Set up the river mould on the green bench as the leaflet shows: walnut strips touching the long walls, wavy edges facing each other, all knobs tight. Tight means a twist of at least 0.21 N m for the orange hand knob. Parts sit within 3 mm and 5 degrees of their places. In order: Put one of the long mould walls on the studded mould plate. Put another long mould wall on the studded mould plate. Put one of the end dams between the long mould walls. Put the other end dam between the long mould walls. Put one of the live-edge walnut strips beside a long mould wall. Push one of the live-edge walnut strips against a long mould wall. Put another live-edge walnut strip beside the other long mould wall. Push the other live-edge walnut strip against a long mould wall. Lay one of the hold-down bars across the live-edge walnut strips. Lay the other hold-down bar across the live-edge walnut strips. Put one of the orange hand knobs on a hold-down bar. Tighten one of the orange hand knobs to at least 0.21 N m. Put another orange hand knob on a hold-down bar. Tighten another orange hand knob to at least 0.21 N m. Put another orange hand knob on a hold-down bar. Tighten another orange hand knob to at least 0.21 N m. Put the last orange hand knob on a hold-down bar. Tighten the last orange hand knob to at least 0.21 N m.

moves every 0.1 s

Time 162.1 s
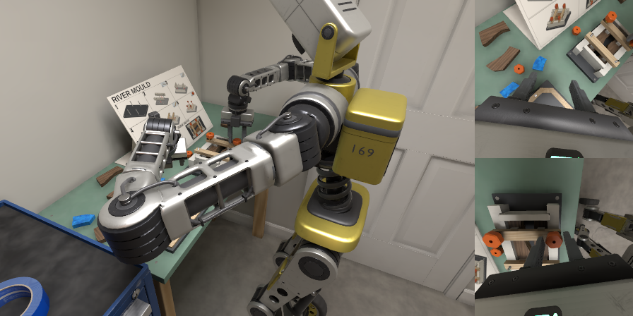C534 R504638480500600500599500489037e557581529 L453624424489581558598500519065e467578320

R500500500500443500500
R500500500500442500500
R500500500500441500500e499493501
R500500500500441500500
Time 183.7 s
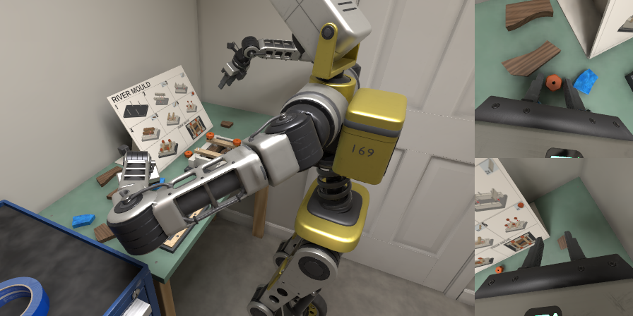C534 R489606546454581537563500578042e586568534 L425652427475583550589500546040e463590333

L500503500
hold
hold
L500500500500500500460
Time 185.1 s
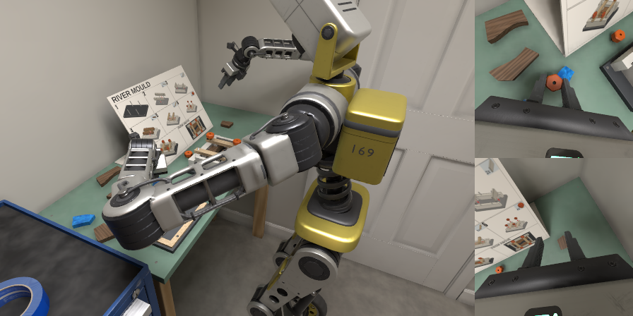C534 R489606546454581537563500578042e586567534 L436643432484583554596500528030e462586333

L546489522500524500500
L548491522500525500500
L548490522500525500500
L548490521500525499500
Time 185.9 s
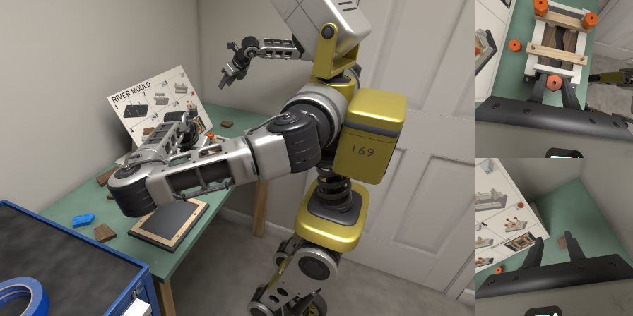C534 R489606546454581537563500578042e586567534 L477634452526583550589500454030e456587352

L545491518500524500500
L539492517500521500500
L532495514500517499500
L522500509500511499500
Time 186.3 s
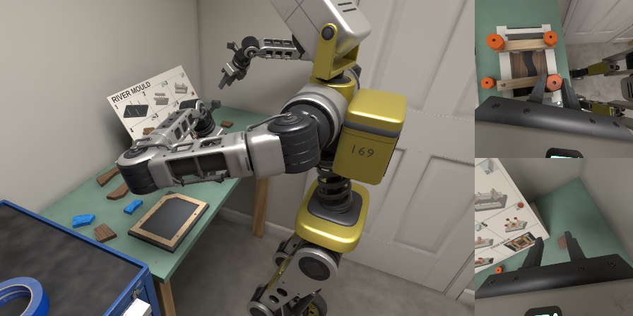C534 R489606546454581537563500578042e586567534 L493632460540583540571500430030e455587366

L512505504500506500500
L505506502
hold
L499501500500500500500
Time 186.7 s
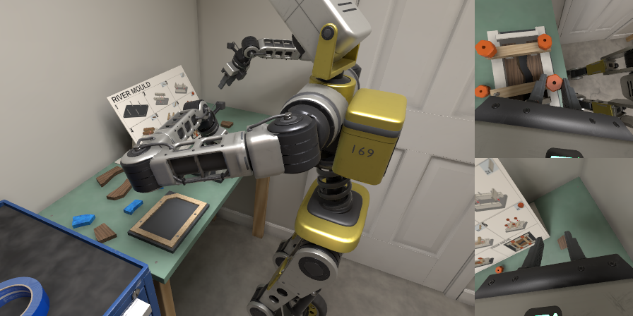C534 R489606546454581537563500578042e586567534 L495633460541583538569500427030e456588369

hold
hold
L500500500
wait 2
L501501500
L501503500
L501504500
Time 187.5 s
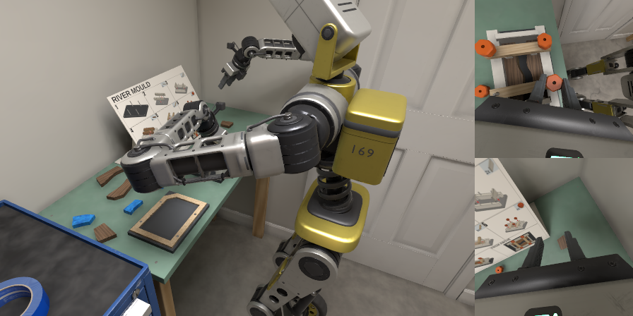C534 R489606546454581537563500578042e586567534 L495634460541583538569500427030e456588369

L500504500
L500504500
L500504500
L501504500
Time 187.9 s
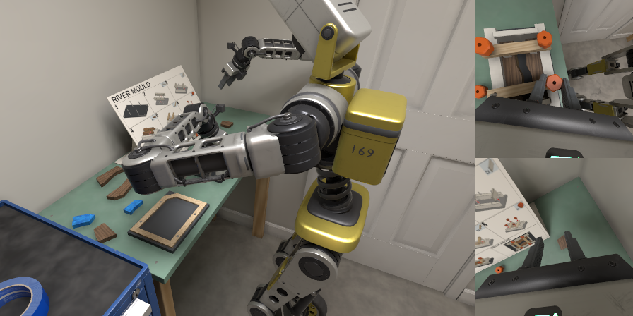C534 R489606546454581537563500578042e586567534 L495636460541583538569500427030e456589369

L500505500
L500504500
hold
hold
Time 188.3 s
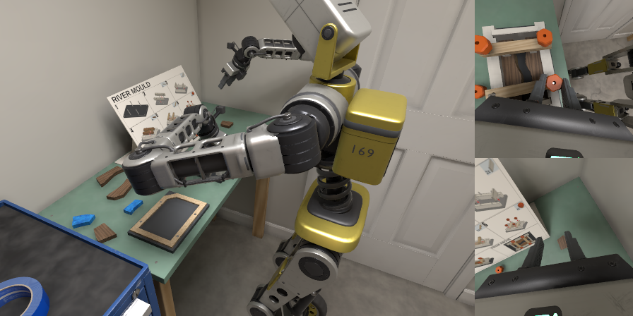C534 R489606546454581537563500578042e586567534 L495637460541583538569500427030e457590369

L501501500500501500514
hold
hold
hold
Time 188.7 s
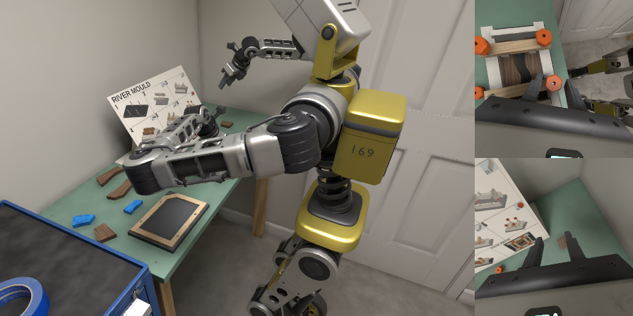C534 R489606546454581537563500578042e586567534 L496637460541583538568500427044e457590369

L500500500500497500500
L499500501498483501500
L498500500496468503500e500502494
L498500500495460504500
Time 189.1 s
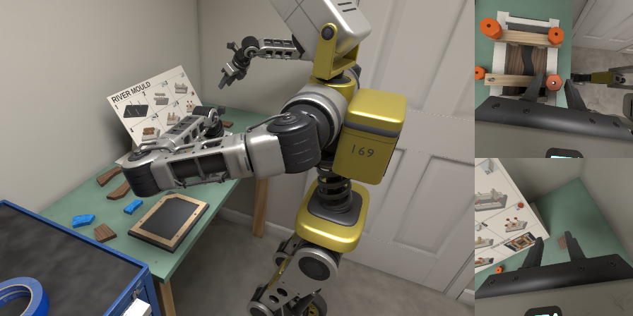C534 R489606546454581537563500578042e586567534 L495637460525586545588500452044e456590368

L499500501494458503500
L499499501492457502500
L498499500490454500500
L498500499490452499500
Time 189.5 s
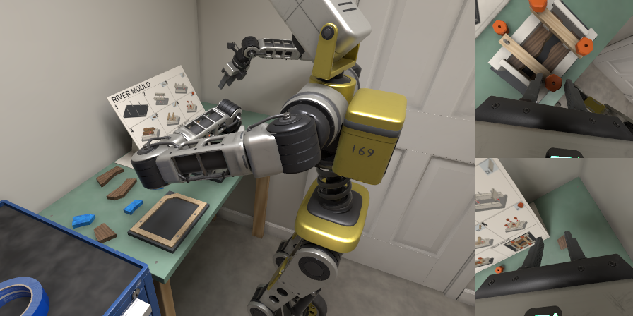C534 R489606546454581537563500578042e586567534 L494637460494592539598499518044e458592377

L498500499489451497500
L499500499489451495500
L500500499490452493500
L501500498492452491500e509495523
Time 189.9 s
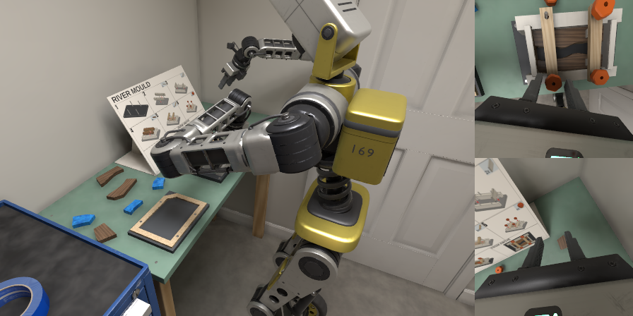C534 R489606546454581537563500578042e586567534 L494637460483597514561499579044e464595391

L500500498494452490500e502482517
L500499499496452490500e500484511
L501499500498452490500e499489505
L500500500499452491500
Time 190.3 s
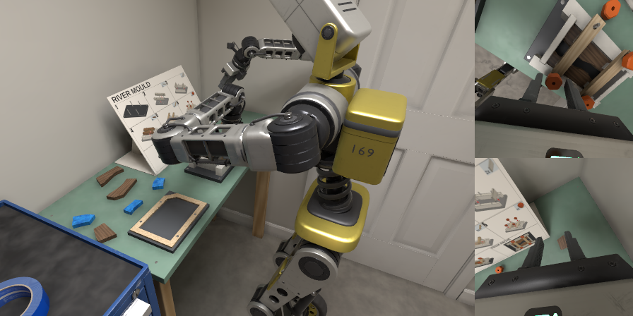C534 R489606546454581537563500578042e586567534 L494637460493600500492500600044e465589396

L500500500501452492500
L500500500502459494460
L500500500501478498460
L500500500500494500460
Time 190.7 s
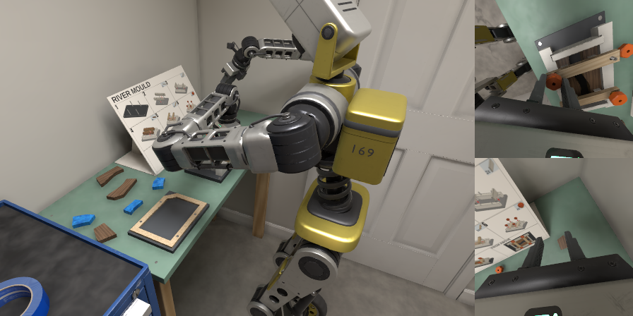C534 R489606546454581537563500578042e586567534 L494637460500600500447500585029e465593395

L500500500500500500490
L500500500500509500490
L500500500500532500490
L500500500500551500500
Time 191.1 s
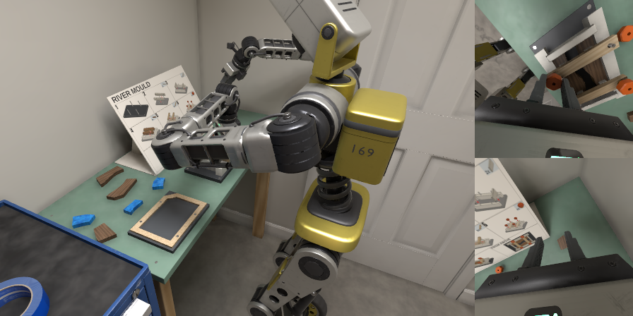C534 R489606546454581537563500578042e586567534 L494637460500600500477500597029e465592395

L500500500500558500500
L500500500500559500500
L500500500500559500500
L500500500500559500500
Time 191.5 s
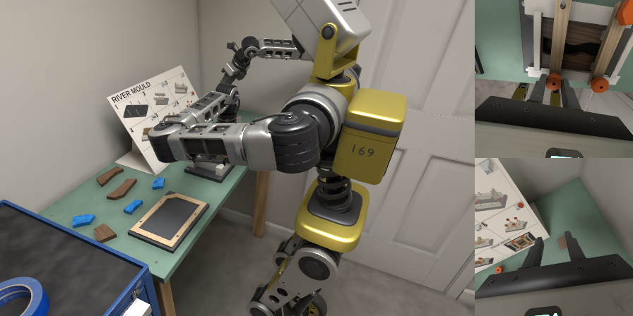C534 R489606546454581537563500578042e586567534 L494637460500600500561500579029e463587395

L500500500500559500500
L500500500500558500500
L500500500500558500500
L500500500500559500500
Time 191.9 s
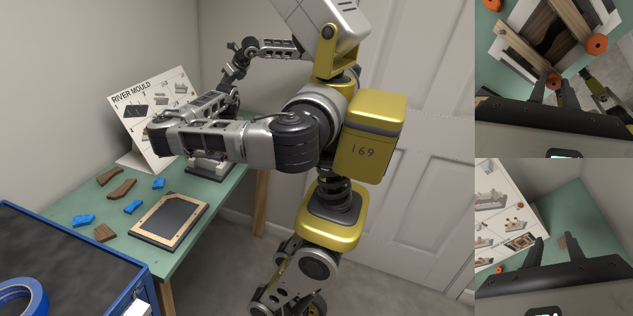C534 R489606546454581537563500578042e586567534 L494637460500600500600500502029e462583395

L500500500500559500500
L500500500500559500500
L500500500500559500500
L500500500500559500500
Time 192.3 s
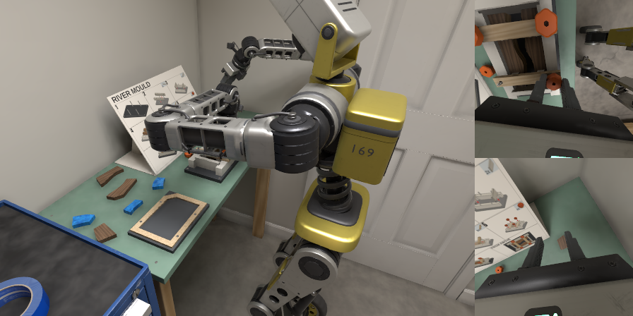C534 R489606546454581537563500578042e586567534 L495637460500600500564500423029e462580395

L500500500500558500500
L500500500500558500500
L500500500500559500500
L500500500500559500500
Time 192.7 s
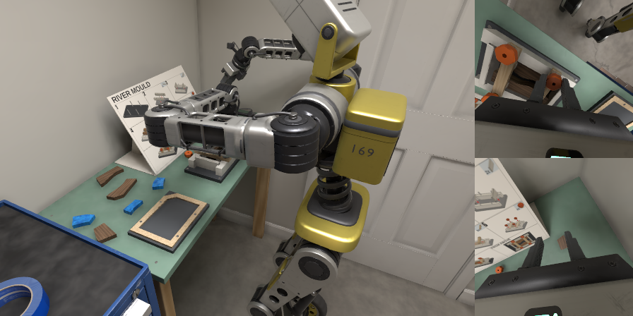C534 R489606546454581537563500578042e586567534 L495637460500600500481500402029e461577395

L500500500500559500500
L500500500500559500500
L500500500500559500500
L500500500500559500500
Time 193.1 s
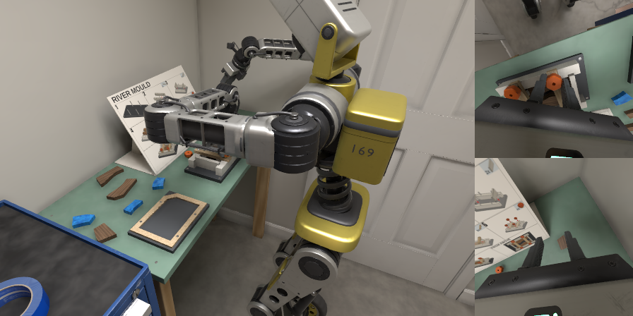C534 R489606546454581537563500578042e586567534 L494637460500600500411500454029e461575396

L500500500500559500500
L500500500500549500500
L500500500500526500500
L500500500500508500510
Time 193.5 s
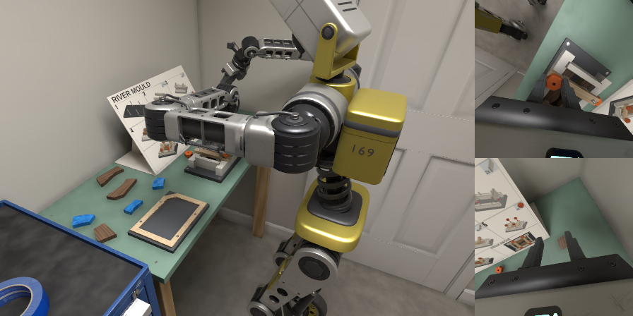C534 R489606546454581537563500578042e586567534 L494637459500600500400500509029e461574396

L500500500500501500509
hold
hold
L500500500500491500500
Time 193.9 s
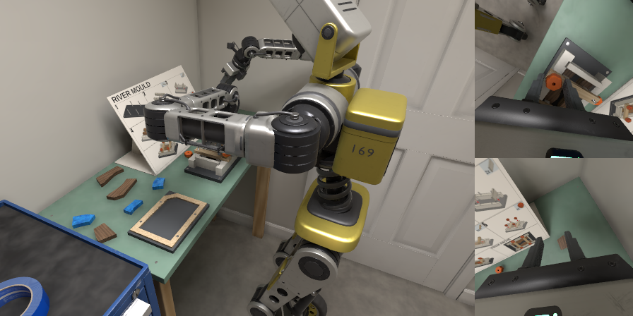C534 R489606546454581537563500578042e586567534 L494637459500600500400500507038e461574396

L500500500500468500500
L500500500500449500500
L500500500500442500500
L500500500500441500500
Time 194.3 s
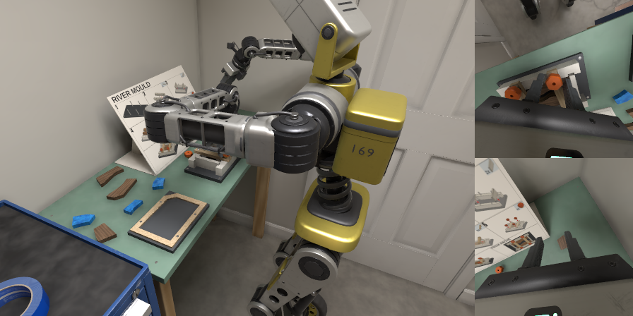C534 R489606546454581537563500578042e586567534 L495637460500600500422500437038e461575396

L500501500500441500500
L500500500500442500500
L500500500500442500500
L500500500500441500500
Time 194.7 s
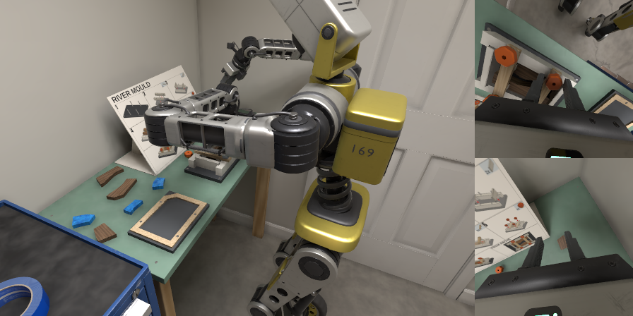C534 R489606546454581537563500578042e586567534 L495637460500600500500500400038e461577396

L500500500500441500500
L500500500500441500500e501509499
L500500500500441500500
L500500500500442500500
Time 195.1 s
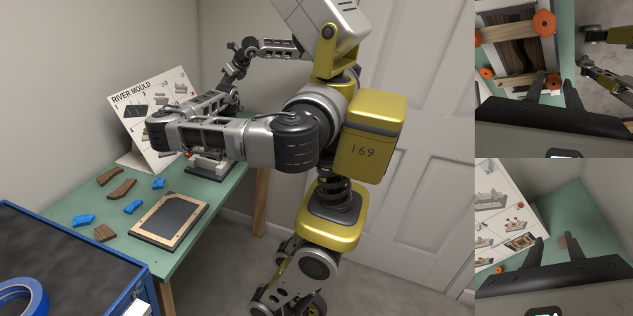C534 R489606546454581537563500578042e586567534 L495637459500600500578500438038e462580395

L500500500500442500500
L500500500500441500500
L500500500500441500500
L500500500500442500500
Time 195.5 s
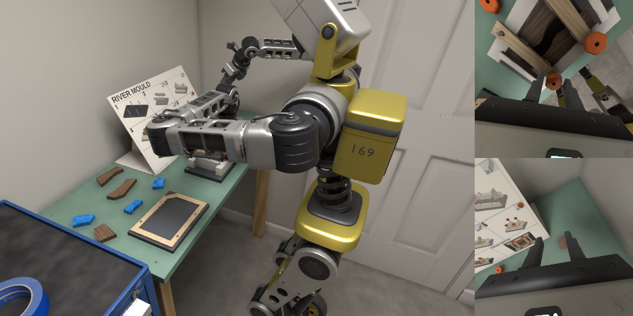C534 R489606546454581537563500578042e586567534 L495637460501600500598499522038e462583395

L500500500500442500500
L500501500499441500500
L500500500499441500500
L500500500500441501500
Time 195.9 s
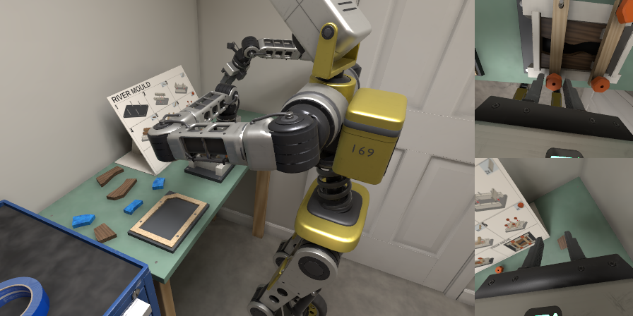C534 R489606546454581537563500578042e586567534 L494637460500600500544500590038e463586395

L500500500500442501500
L500500500500442500500
L500500500500441500500
L500500500500450500462
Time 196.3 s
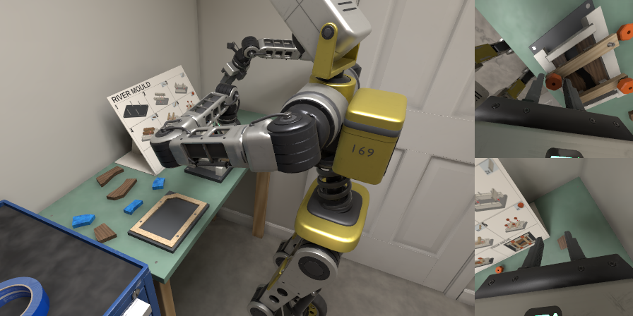C534 R489606546454581537563500578042e586567534 L494637460500600500460500591038e464590394

L501500500500474500500
L501500500500493500500
hold
hold
hold
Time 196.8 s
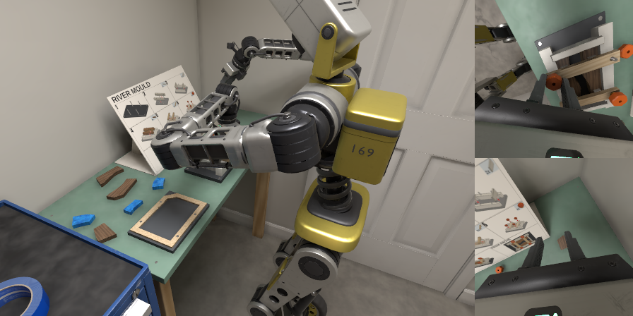C534 R489606546454581537563500578042e586567534 L494637459500600500447500585029e465591394

L500500500500525500500
L500500500500550500500
L500500500500558500500
L501500500500558500500
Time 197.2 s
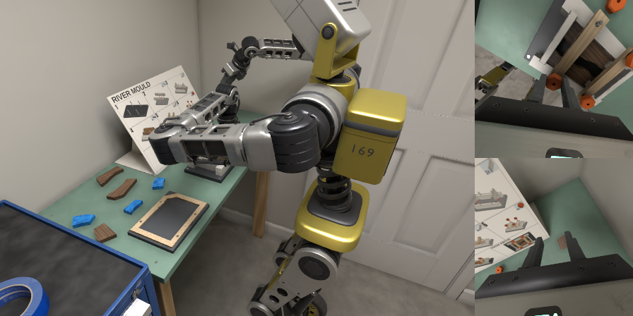C534 R489606546454581537563500578042e586567534 L494637460500600500515500599029e464588395

L501500500500558500500
L501500500500559500500
L500500500500559500500
L500500500500559500500
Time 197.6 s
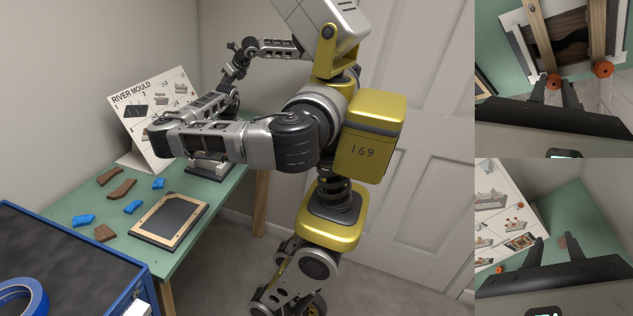C534 R489606546454581537563500578042e586567534 L494637460500600500586500551029e462584395

L500500500500559500500
L500500500500558500500
L500500500500558500500
L500500500500559500500
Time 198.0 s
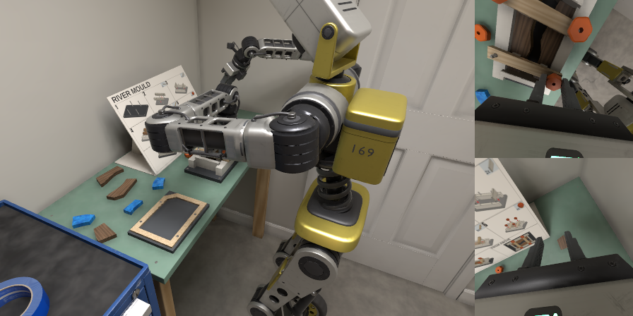C534 R489606546454581537563500578042e586567534 L495637460500600500594500465029e462581395

L500500500500559500500
L500500500500559500500
L500500500500559500500
L500500500500559500500
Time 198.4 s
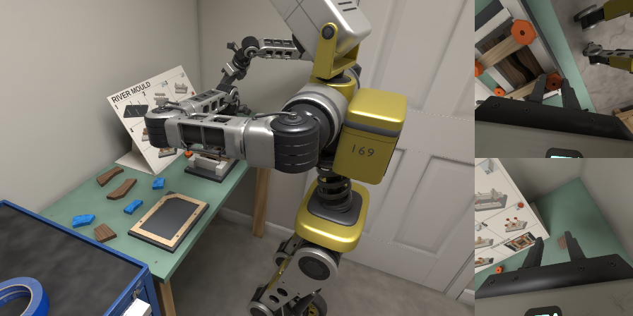C534 R489606546454581537563500578042e586567534 L495637460500600500531500405029e462578395

L500500500500558500500
L500500500500558500500
L500500500500559500500
L500500500500559500500
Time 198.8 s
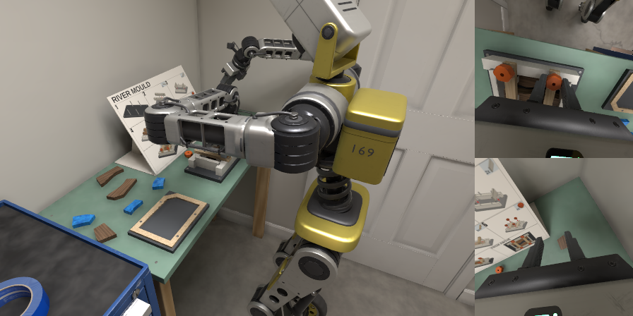C534 R489606546454581537563500578042e586567534 L495637459500600500446500416029e461576396

L500500500500559500500
L500500500500559500500
L500500501500559500500
L500500501500555500500
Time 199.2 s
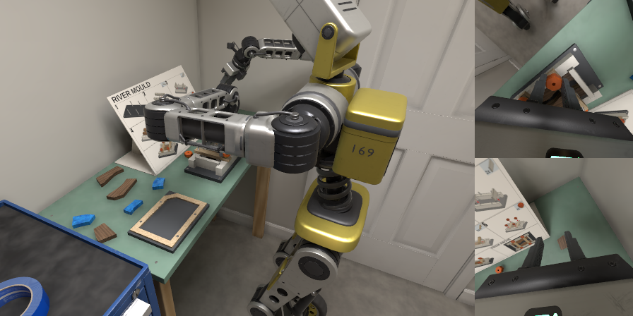C534 R489606546454581537563500578042e586567534 L494637459500600500401500489029e461574396

L500500501500534500500
L500500501500512500510
L500500501500502500509
hold
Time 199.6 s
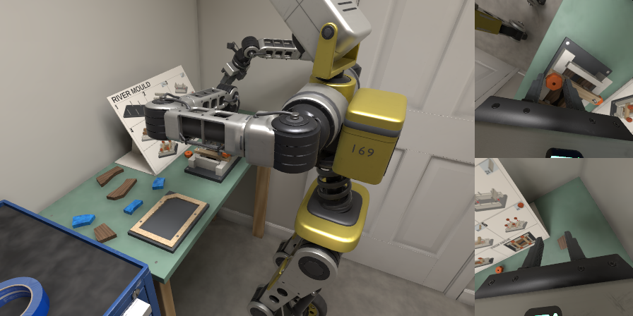C534 R489606546454581537563500578042e586567534 L495637460500600500400500510038e461573396

hold
L500500499500495500500
L500500499500475500500
L500500500500453500500
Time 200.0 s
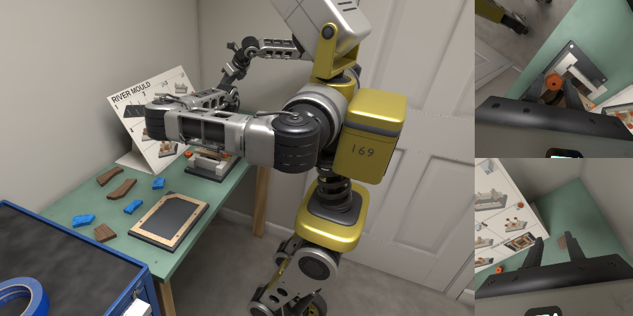C534 R489606546454581537563500578042e586567534 L494637459500600500401500483038e461574396

L500500500500443500500
L500500500500441500500e500507499
L500500500500441500500
L500500500500442500500
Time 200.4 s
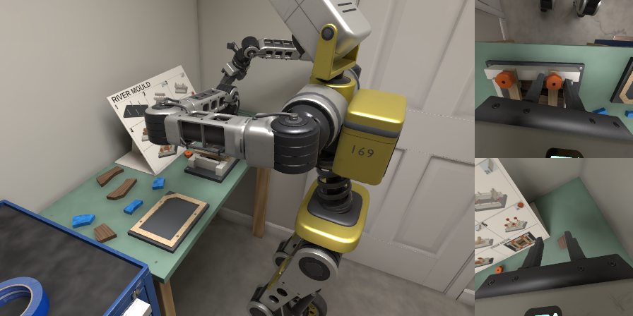C534 R489606546454581537563500578042e586567534 L495637460500600500451500413038e461576396

L500500500500442500500
L500500500500441500500
L500500500500441500500
L500500500500441500500
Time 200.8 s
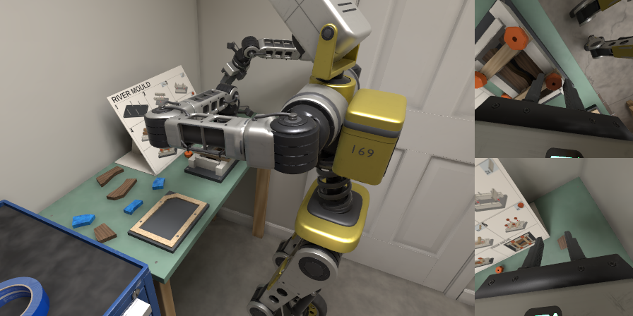C534 R489606546454581537563500578042e586567534 L495637460500600500537500407038e461578396

L500500500500441500500
L500500500500442500500
L500500500500442500500
L500500500500441500500
